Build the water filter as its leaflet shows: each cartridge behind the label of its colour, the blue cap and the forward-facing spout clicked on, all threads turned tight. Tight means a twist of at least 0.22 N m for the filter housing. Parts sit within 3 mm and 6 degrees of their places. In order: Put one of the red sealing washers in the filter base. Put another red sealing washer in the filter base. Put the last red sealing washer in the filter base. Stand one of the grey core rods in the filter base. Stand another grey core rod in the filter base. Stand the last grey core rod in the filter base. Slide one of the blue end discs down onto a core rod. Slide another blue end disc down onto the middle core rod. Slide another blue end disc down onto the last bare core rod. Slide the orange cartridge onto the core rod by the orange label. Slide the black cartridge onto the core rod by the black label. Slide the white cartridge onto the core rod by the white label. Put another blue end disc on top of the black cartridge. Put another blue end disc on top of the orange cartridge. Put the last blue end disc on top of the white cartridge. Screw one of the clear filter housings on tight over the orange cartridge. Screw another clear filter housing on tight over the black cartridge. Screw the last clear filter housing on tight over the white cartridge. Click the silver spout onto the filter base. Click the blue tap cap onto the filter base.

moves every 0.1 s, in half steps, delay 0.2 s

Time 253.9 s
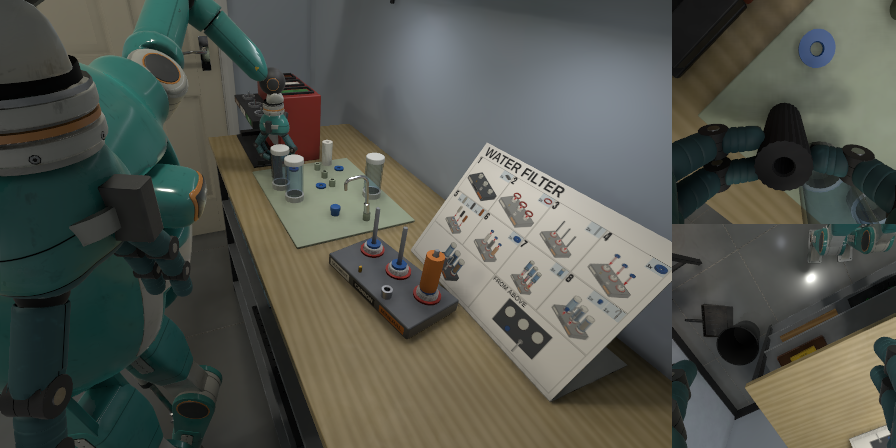C534 R465556292500600499505501600126t500425646i512574647m488574647e417519239 L458626524500600500593500464027t500524629i512479630m488480630e407516507

L500486500i500505499
L500484500
L500488500i500505498m500505498
hold
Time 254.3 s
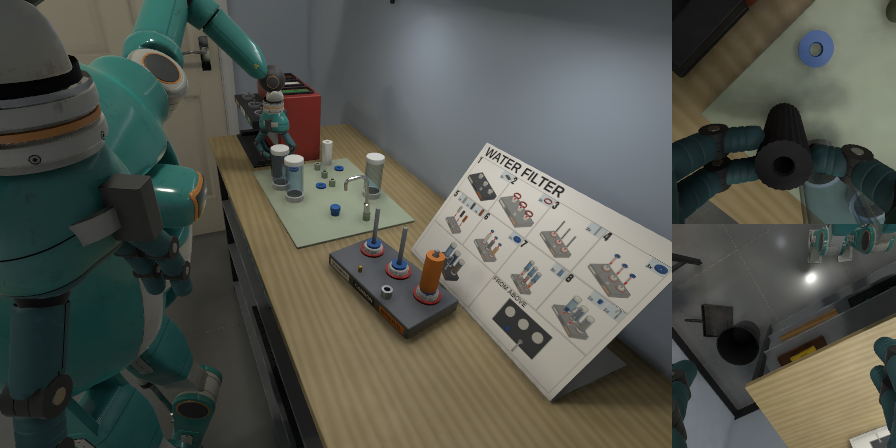C534 R465556292500600499505501600126t500425646i512574647m488574647e417519239 L458624524500600500593500464026t500523629i512480631m488480630e406515506

Lt500495498
hold
L500496500
L500474500
L501444498
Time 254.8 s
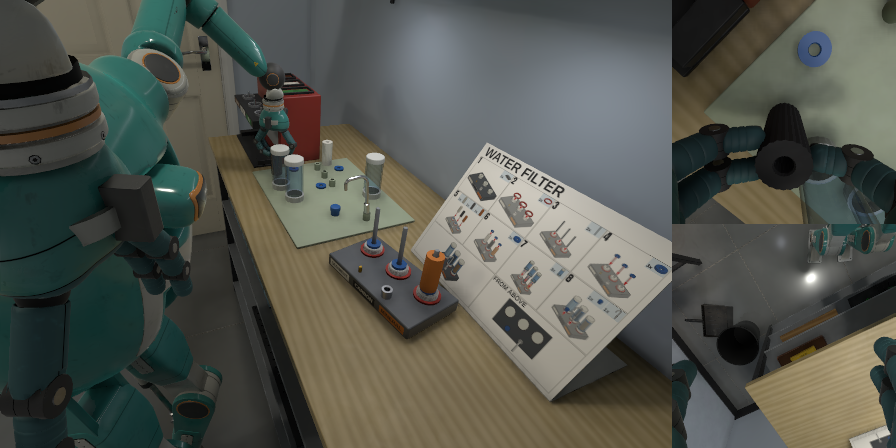C534 R465556292500600499505501600126t500425646i512574647m488574647e417519239 L458623524500600500593500464026t500523629i512480631m488480630e405514506

L500412500e455480479
L500392500e449478476
L503390493i500505498e457480478
L509400485t500494498i500506498m500505498e469482481
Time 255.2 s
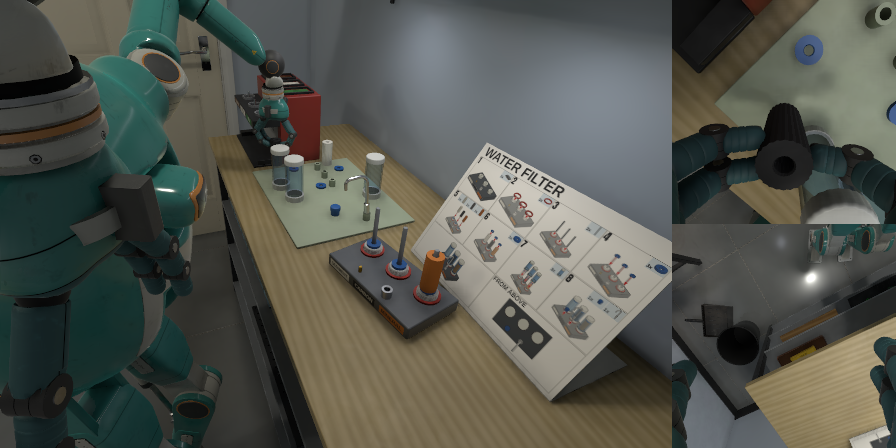C534 R465556292500600499505501600126t500425646i512574647m488574647e417519239 L458612524500600500593500464026t500523629i512480631m488480630e400511503

L523422460e490490489
L542436436e504494497
L556456414e523500508
L565472400e539508516
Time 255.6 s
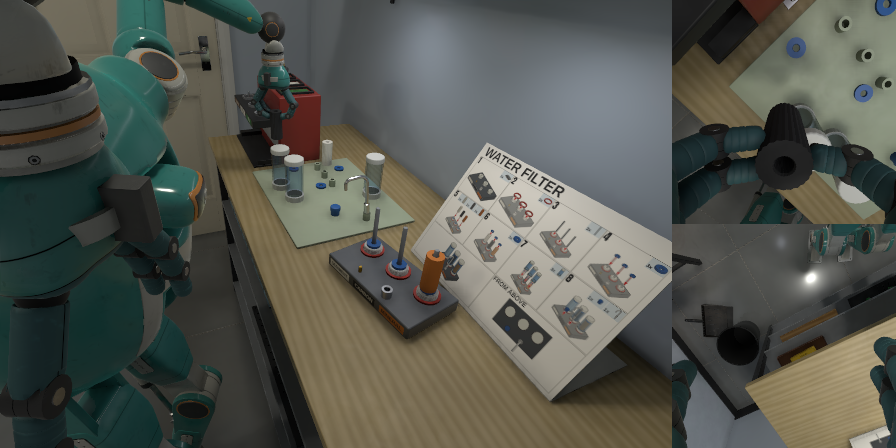C534 R465556292500600499505501600126t500425646i512574647m488574647e417519239 L460591520500600501593500464026t500523629i512480631m488480630e393508499

L566486394e555516524
L568492393497498501500e567524527
L567492395e579534530
L566496394e594548531
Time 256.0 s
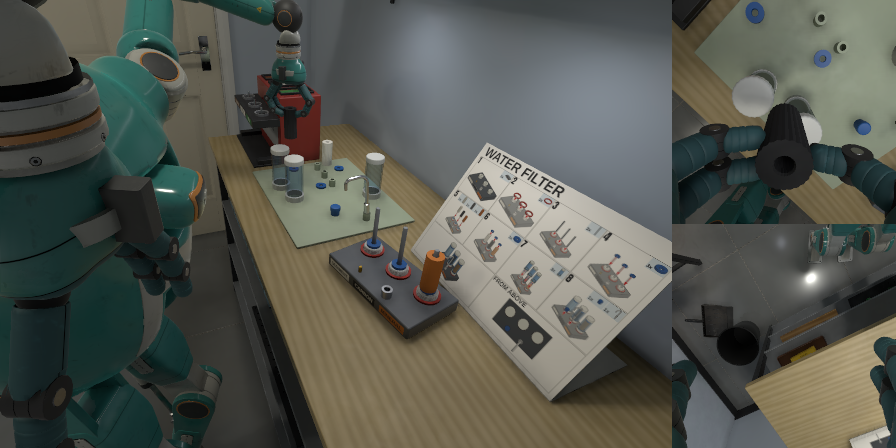C534 R465556292500600499505501600126t500425646i512574647m488574647e417520239 L473584500500600501593501464026t500523629i512480631m488480630e401509502

L567492395
L568494393
L568494393
L566492392498498499500
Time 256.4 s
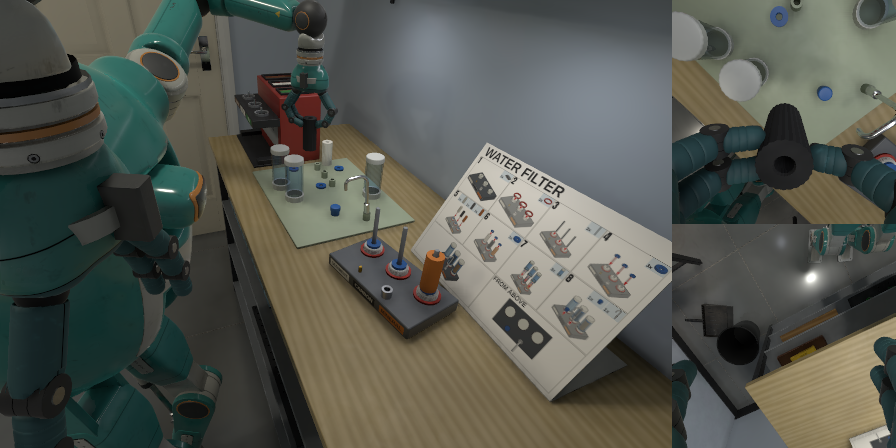C534 R465555292500600499505501600126t500425646i512574647m488574647e417520239 L488582477500600501594501465026t500523629i512480631m488480630e421519509

L566494394e633560466
L566494392e631548447
L566494394e623534432
L566494394
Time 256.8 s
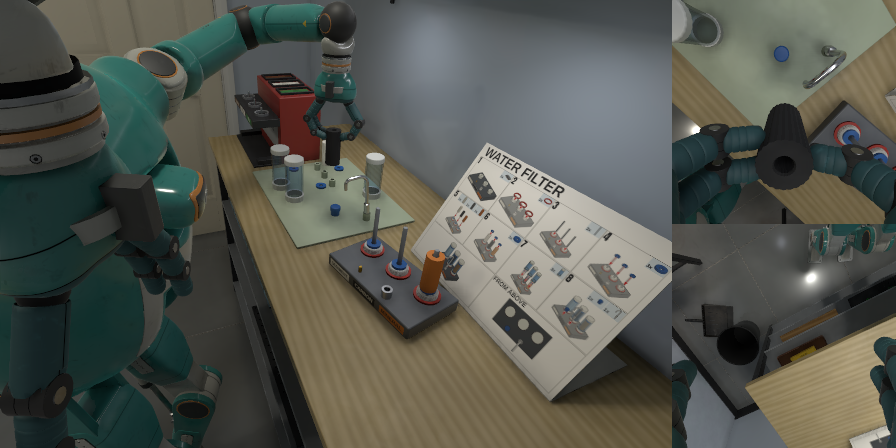C534 R465555292500600499505501600126t500425646i512574647m488574647e417520239 L502581454500600500594500466026t500523629i512480631m488480630e450534506

L566492394e597502416
L565494396500498500500e585490410
L567496395e576486405
L566502394e564482402
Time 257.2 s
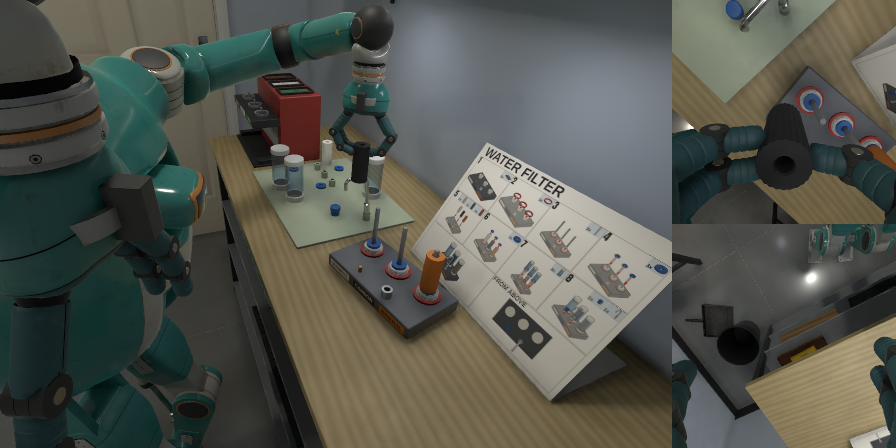C534 R465556292500600499505501600126t500425646i512574647m488574647e417520239 L517579432499600500594500466026t500523629i512480631m488480630e474539490

L560520405e553494408
L552530418
L535546446
L520546472
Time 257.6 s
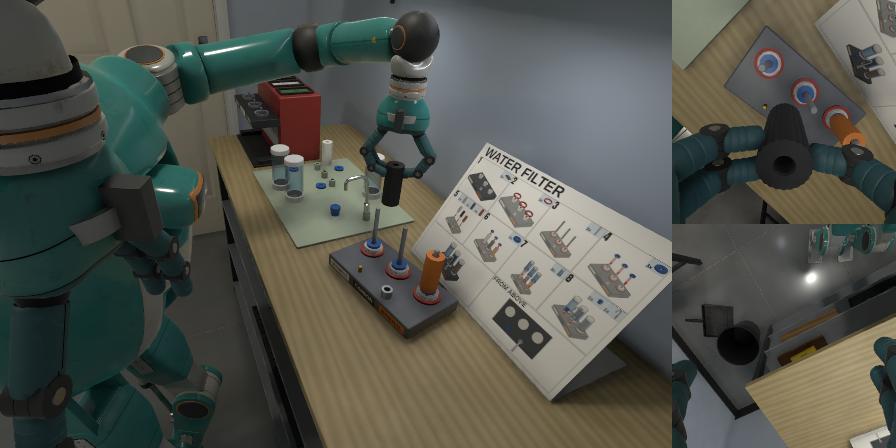C534 R465555292500600499505501600126t500425646i512574647m488574647e417519239 L531580410499600500594501467026t500523629i512480631m488480630e488536469

L506532492
L500512500
hold
hold
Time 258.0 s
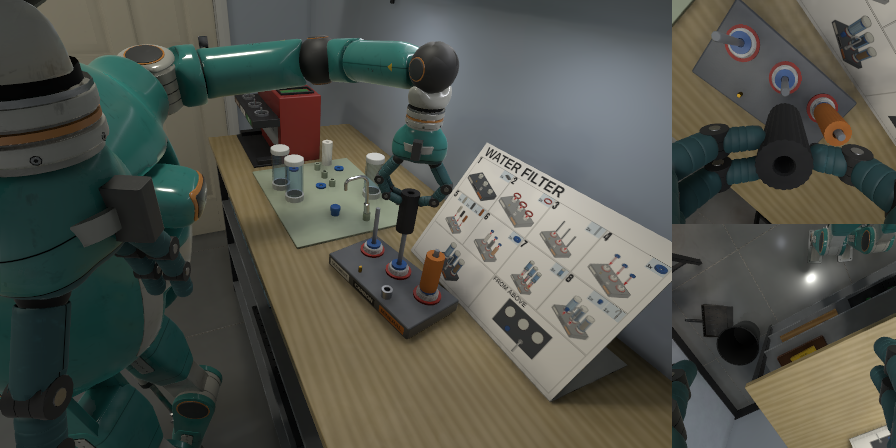C534 R465556292500600499505501600126t500425646i512574647m488574647e417519239 L536589402500600500594501467026t500523629i512480631m488480630e492540461

hold
L503500504
L503500508
L504500511
L504500511
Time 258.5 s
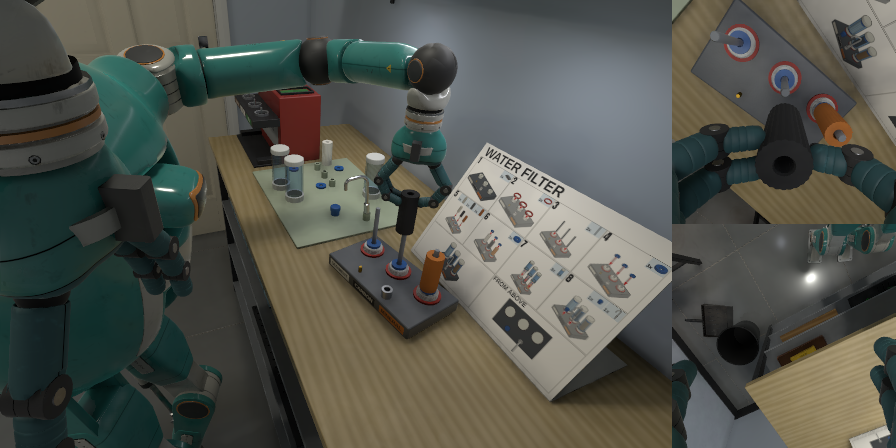C534 R465556292500600499505501600126t500425646i512574647m488574647e417519239 L536589402500600500594500467026t500523629i512480631m488480630e492541462

L504500511
L504502511
L504502511
L504502511
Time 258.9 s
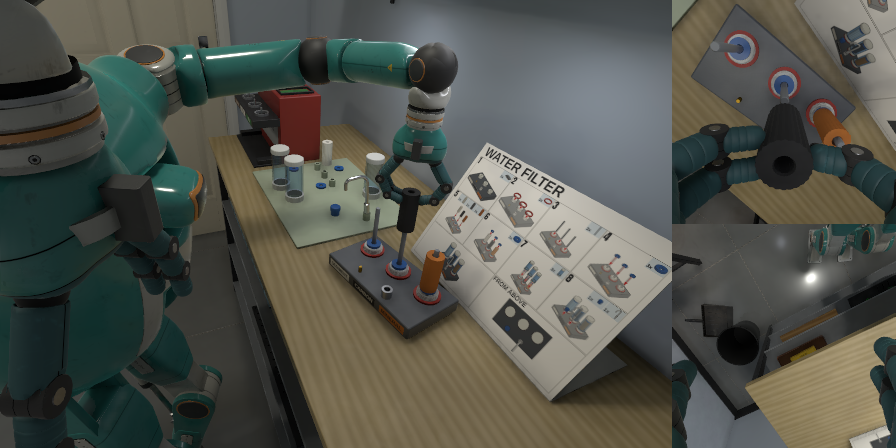C534 R465556292500600499505501600126t500425646i512574647m488574647e417519239 L536589404500600500594500467026t500523629i512480631m488480630e491541463

L504502511
L503504508
L503506508i500506496
L501506507
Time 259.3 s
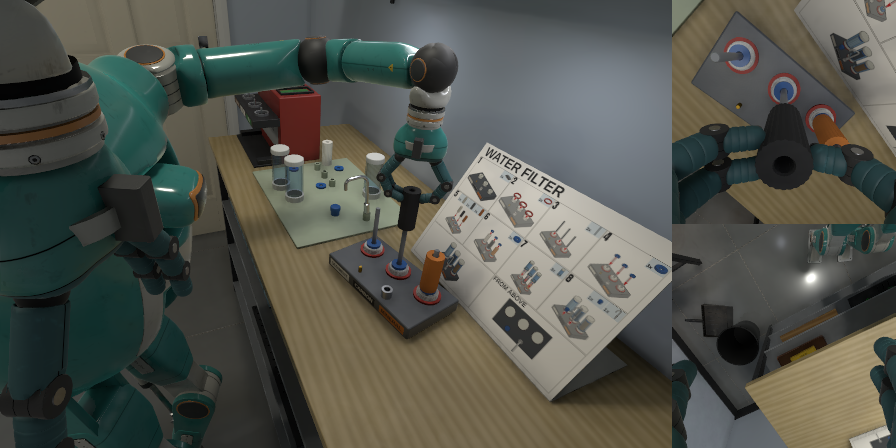C534 R465556292500600499505501600126t500425646i512574647m488574647e417519239 L537589407500600500594500467026t500523629i512480631m488480630e491541464

L500508504
L502510501
L500510500
L500510500
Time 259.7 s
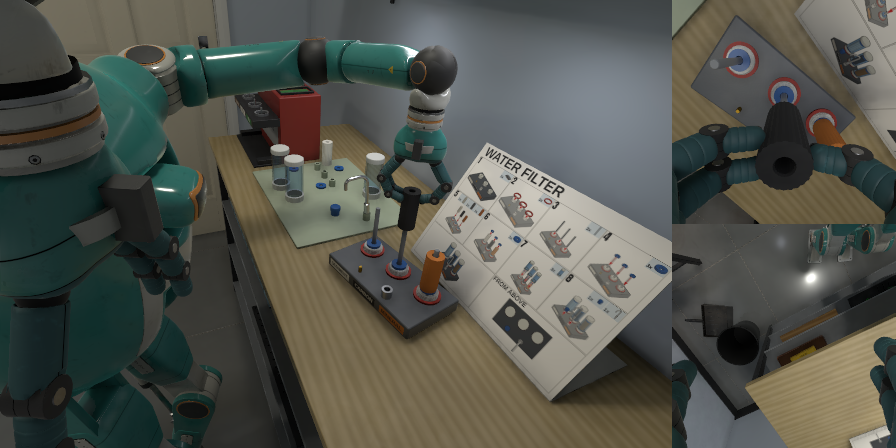C534 R465556292500600499505501600126t500425646i512574647m488574647e417519239 L537591408500600500594500467026t500523629i512480630m488481630e491542465

L500510500
L500510500
hold
hold
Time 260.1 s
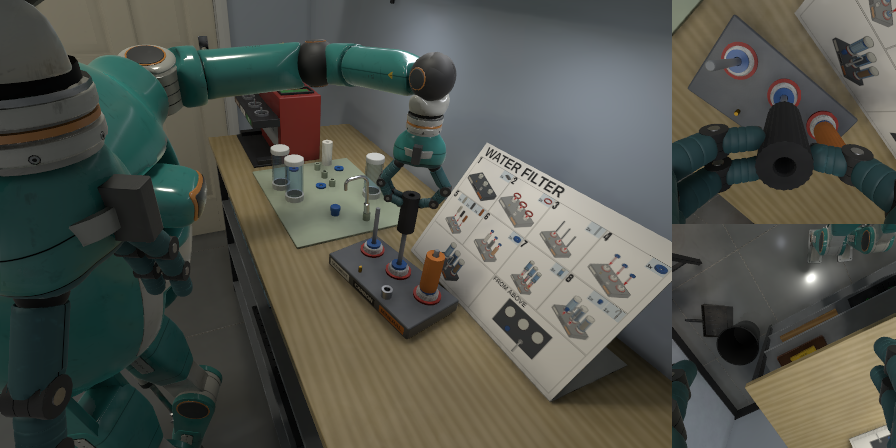C534 R465556292500600499505501600126t500425646i512574647m488574647e417519239 L538593408500600500594500467026t500523629i512480630m488481630e491543465

hold
L499522497
L498548495
L498570495502500501500
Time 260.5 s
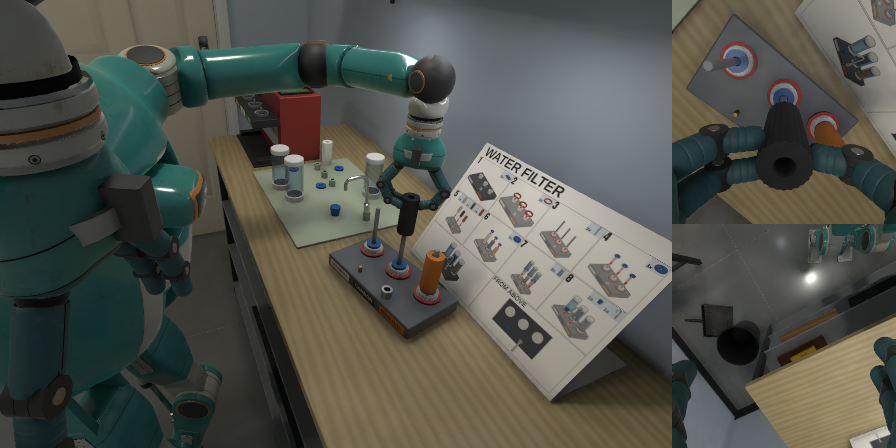C534 R465556292500600499505501600126t500425646i512574647m488574647e417519239 L538594408500600500594500467026t500523629i512480630m488481630e491543465

L501576498
L500570500
L500552500t500495498i500505498m500504498
L500528500t500498500i500502500m500501500
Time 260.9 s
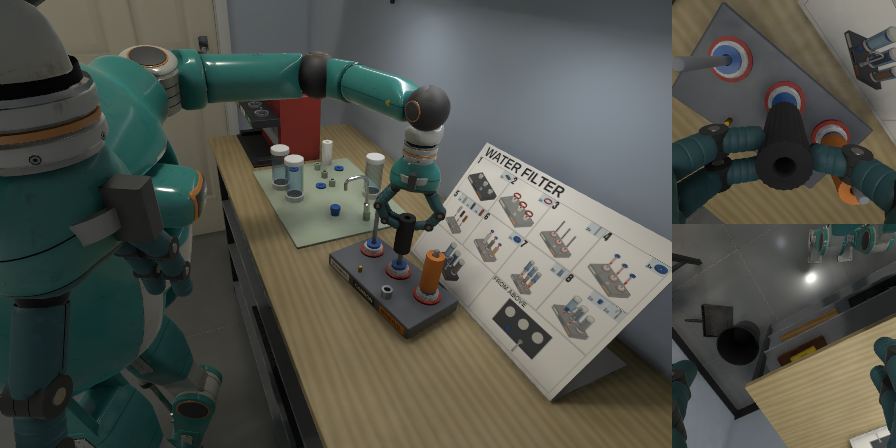C534 R465556292500600499505501600126t500425646i512574647m488574647e417519239 L537607407499600501594501467026t500523629i512480630m488481630e491550465

Lt500501500i500499500m500499500
L500500500t500502500i500498500m500498500
Lt500504500i500497500m500497500
Lt500504500i500496500m500496500
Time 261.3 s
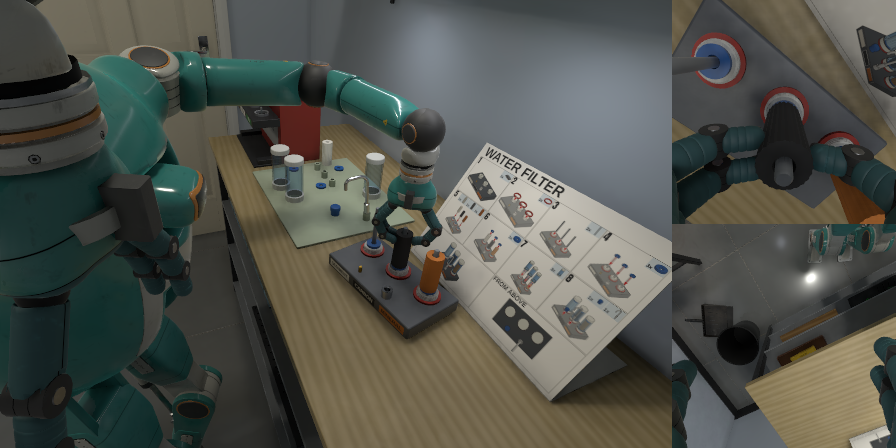C534 R465555292500600499505501600126t500425646i512574647m488574647e417519239 L537614407500600501594500467028t500525630i512479631m488480631e491553465

Lt500504500i500494500m500494500
Lt500502500
Li500497500
hold
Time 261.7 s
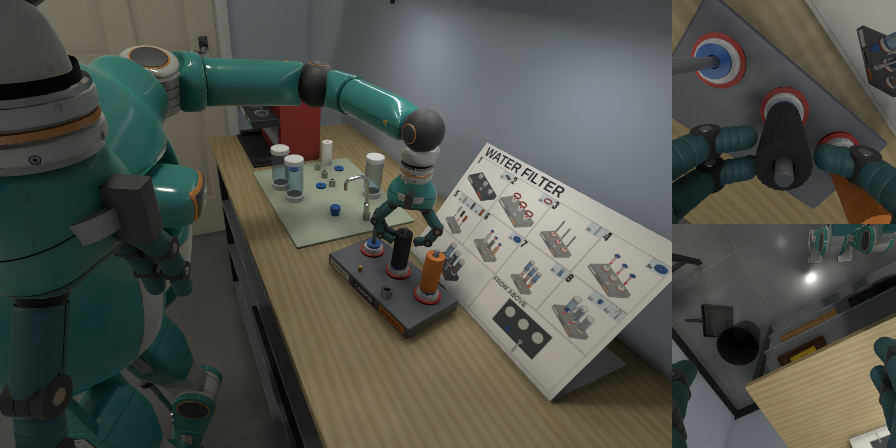C534 R465556292500600499505501600126t500425646i512574647m488574647e417519239 L537614407500600501594501467037t500529630i512474631m488475631e491553465

L500494500
L500472500
L500446504
L495432520500506500500
L488434543499514502500t500502500i500497500m500497500
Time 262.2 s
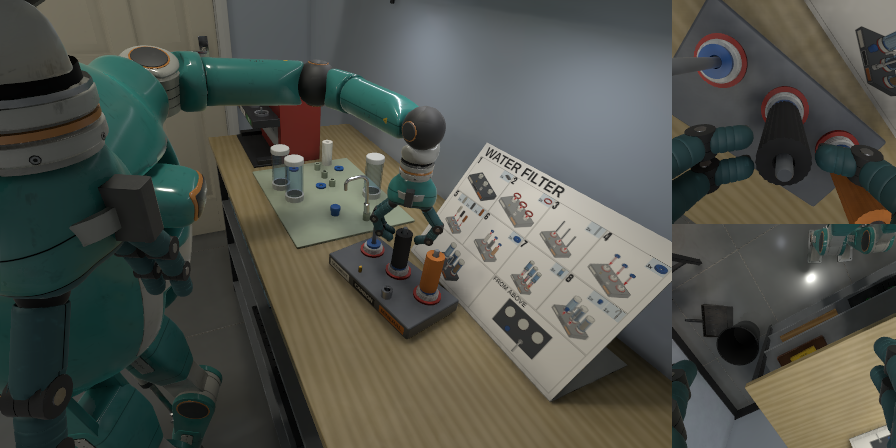C534 R465556292500600499505501600126t500425646i512574647m488574647e417519239 L537612407500600501594501467039t500529630i512472631m488473631e491552465

L479448577500526500500
L471466604500534500500t500502500
L467484617500538500500i500499500
L467494622502540501500
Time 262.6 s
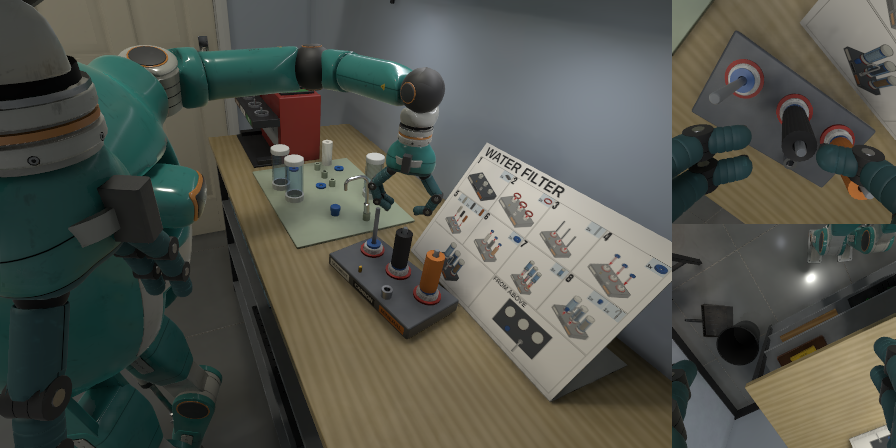C534 R465556291500600499505500600126t500425646i512574647m488574647e417519239 L535598416500600500590500457042t500530630i512470631m488471631e487545473

L466500623502540501500
L466504623499540502500
L466504623499540502500
L466504623500540500500
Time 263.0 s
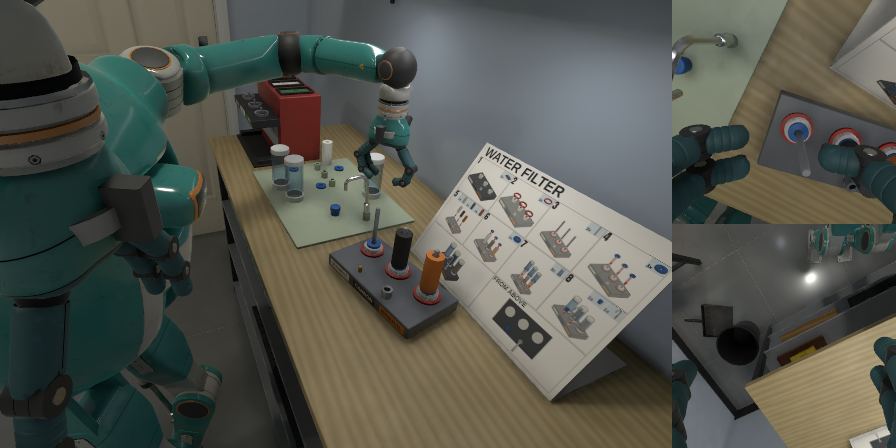C534 R465556292500600500505500600126t500425646i512574647m488574647e417519239 L528596442500600501574500433044t500531630i512470631m488470631e472542491

L466504623500542500500
L466504623502542501500
L468504624503540499500
L468504624501540498500
